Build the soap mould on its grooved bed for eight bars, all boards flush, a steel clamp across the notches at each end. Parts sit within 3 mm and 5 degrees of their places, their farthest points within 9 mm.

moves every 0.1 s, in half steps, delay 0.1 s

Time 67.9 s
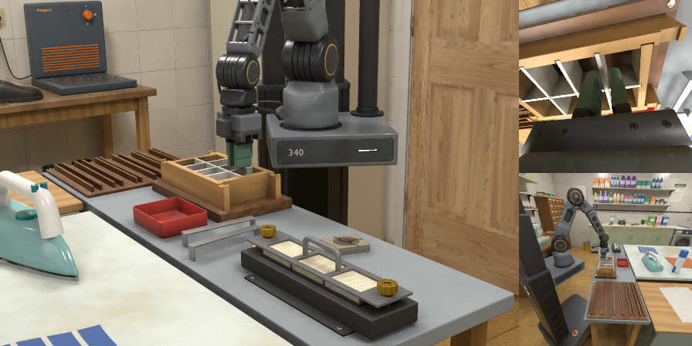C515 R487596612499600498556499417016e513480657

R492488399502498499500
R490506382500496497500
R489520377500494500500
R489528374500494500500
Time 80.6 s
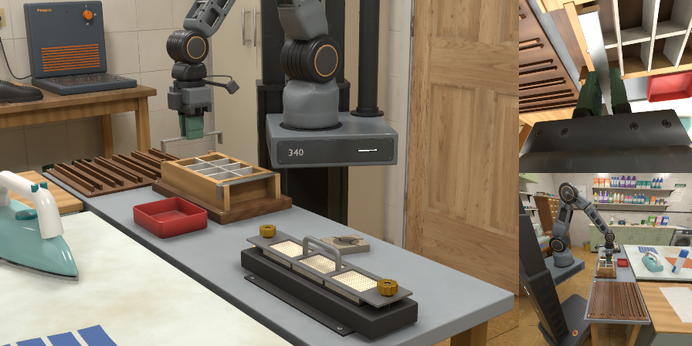C515 R460587635500600499556499417015e508478671

R492534533
R498522510
hold
hold
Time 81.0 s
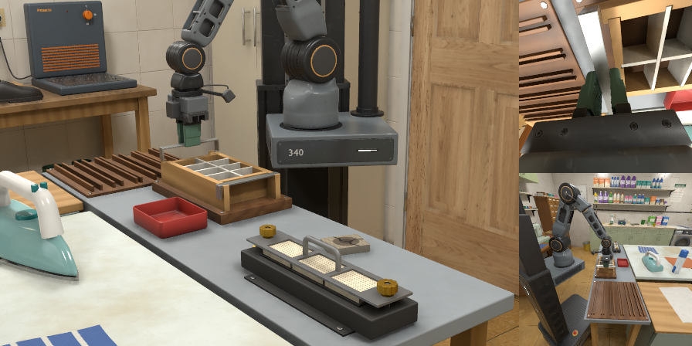C515 R458594645500600500556500417015e504479672

hold
R498504501
R498508501
R500510500
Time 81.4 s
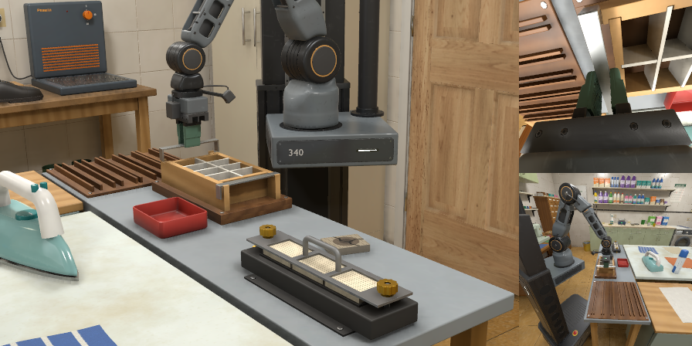C515 R458594645500600500556500417015e504479672

R502512499
R499516498
R497518497
R497518497
